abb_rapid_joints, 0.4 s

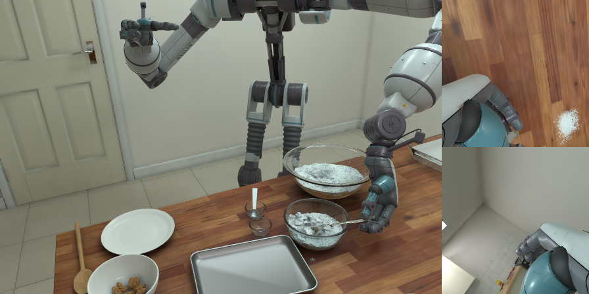R joints 28 45 -5 129 59 -26 87, 632 -165 513, 27 96 7, 96 -27 10, 119, tips 21 -14 152, 30 130 154, 6 130 155. L joints 103 63 -126 92 43 -24 -139, 778 475 89, 91 -28 -30, 20 -31 93, 22, tips 22 -37 153, 30 -79 154, 6 -79 155. Torso joints 529. Camera 1559 468 642, -81 -39 -43, -41 91 -6
T_ROB_R: MoveAbsJ [27.7,45.2,-5.5,129.3,59.3,-26.5,87.0], vmax, fine, tool0;
T_ROB_R: g_MoveTo 119.0;
T_ROB_R: Set_thumb [21.4,-13.6,151.9];
T_ROB_R: Set_index [29.9,129.6,153.6];
T_ROB_R: Set_middle [5.8,130.2,154.5];
T_ROB_L: MoveAbsJ [102.9,63.4,-125.7,92.5,43.1,-24.2,-138.9], vmax, fine, tool0;
T_ROB_L: g_MoveTo 21.7;
T_ROB_L: Set_thumb [21.5,-36.7,153.3];
T_ROB_L: Set_index [30.4,-79.2,154.5];
T_ROB_L: Set_middle [6.3,-78.5,154.5];
Set_torso [529.4];

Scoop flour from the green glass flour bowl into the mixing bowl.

T_ROB_R: Set_thumb [21.2,-13.5,151.9];
T_ROB_R: Set_middle [5.7,130.2,154.5];
T_ROB_L: MoveAbsJ [101.9,59.8,-122.5,94.2,42.0,-41.3,-128.1], vmax, fine, tool0;
T_ROB_L: g_MoveTo 22.1;
T_ROB_L: Set_thumb [21.9,-36.6,153.6];
T_ROB_L: Set_index [30.3,-79.1,154.5];
T_ROB_L: Set_middle [6.4,-77.9,154.0];
